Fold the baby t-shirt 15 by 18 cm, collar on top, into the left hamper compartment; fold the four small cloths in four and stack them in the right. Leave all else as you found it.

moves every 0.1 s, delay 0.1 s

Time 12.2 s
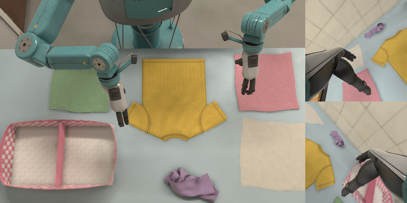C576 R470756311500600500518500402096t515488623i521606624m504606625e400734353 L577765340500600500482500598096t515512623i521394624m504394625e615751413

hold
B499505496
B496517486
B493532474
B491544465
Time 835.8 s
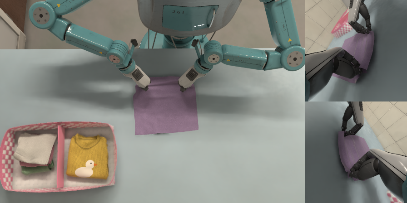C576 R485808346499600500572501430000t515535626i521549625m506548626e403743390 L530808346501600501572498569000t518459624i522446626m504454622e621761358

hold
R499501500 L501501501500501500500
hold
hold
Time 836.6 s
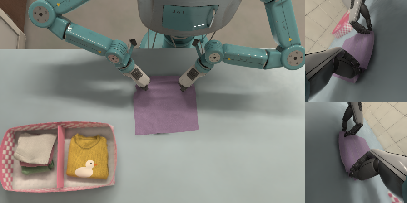C576 R485809347500600500572500430000t516536625i524550625m504552626e402743392 L531809347500600500572501570000t518458623i522444626m504449623e622762359

R496501503500500500500t499485499i499520500m500519500 L505501503t497525501i499483499
R497500503t500485500i497521499m500517499 L504500504i499480499m500484501e503497500
R497501503t500494500i498510499m500511498 L503501503t500508500i500485499m500491501
R497501503i499503500m500505499 L503500503t500503500i500492500
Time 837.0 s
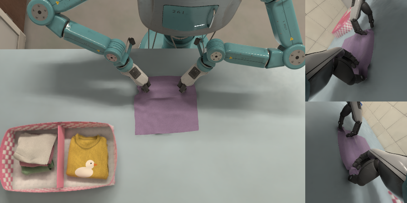C576 R483809348500600500572500430035t515522624i521572625m504572625e402742393 L533809348500600500572500570040t515481624i521424625m504428625e624762360

R497500503i501498501m500499501 L503500504i500501501
R497500503m500496501 L503501504i500505501
Ri500498500 L503501503t500499501
R499501501 L503501502t501495500i501500500m500502500
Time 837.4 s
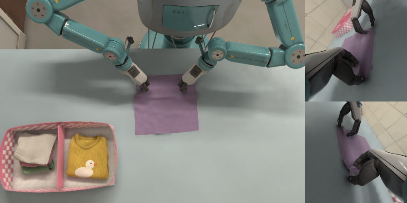C576 R482809349500600500572500430035t515522624i521572626m504572625e401741395 L534809350500600499572501570044t515483624i521424625m504424625e625761361

L502501502t501490499i500502499m500504499
R499500500i500499500 Lt501489498i500504499m500505499
Lt500494499i500503500
Lt500499500
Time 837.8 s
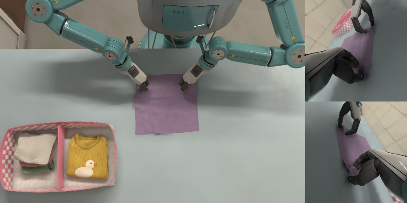C576 R482809350500600500572500430034t515522624i521571625m504572625e401741395 L535809350500600500572500570031t516473623i521426625m504428625e626762361

L500500500
hold
R500500500 L500500500t500502500i500499500
R500498500 L500498500
R500495500 L500495500
R500492500 L500491500t500507501m500496501
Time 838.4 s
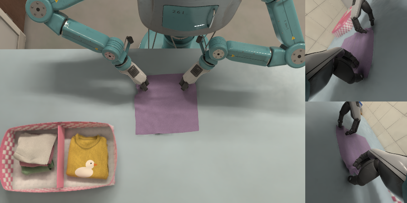C576 R482808349500600500572500430034t515522624i521571625m504571625e401740396 L535808350500600500572500570032t516475623i521425625m504429625e626761361

R500489500 L500489500m500495501
R499488500i500501500 L500488500
R498487501 L501487500
R498488500 L502488500
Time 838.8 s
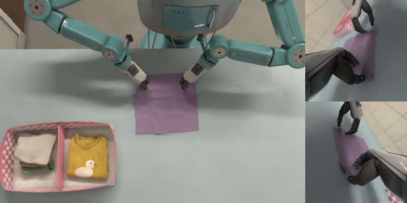C576 R482804349500600500572500430034t515522624i521571625m504571625e400738396 L535804350500600500572500570041t515481624i521425625m504425626e626759359

R498491500 L503490500
R499495500
hold
hold
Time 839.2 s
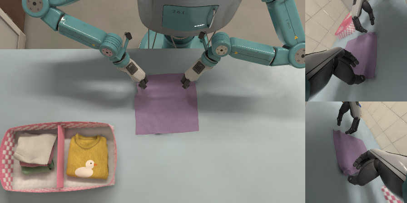C576 R481800350500600500572500430035t515522624i521572625m504571625e399736397 L536800350500600500572500570041t515481624i521425625m504425626e626758359

hold
R502501498500502500500t500498500i500502500m500502500
R505501495500505500500
R508502492500507499500i500501500e507507487
R510504490501508499500
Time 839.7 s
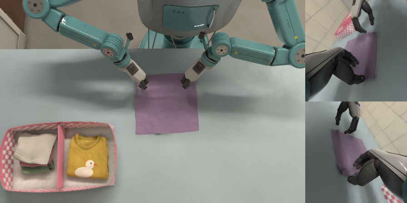C576 R482801348500600500568500427038t515520624i521573625m504573625e401738394 L536800350500600500572500570041t515481624i521425625m504425626e626758359

R509505491501507500500
R507506494500505500500
R504507497
R501508499
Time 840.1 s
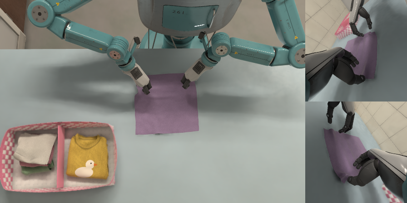C576 R486803345501600501562500421038t515520624i521573625m504573625e403742390 L536800350500600500572500570041t515481624i521425625m504425626e626758359

R500510500
R500510500
R500509500
R500506500
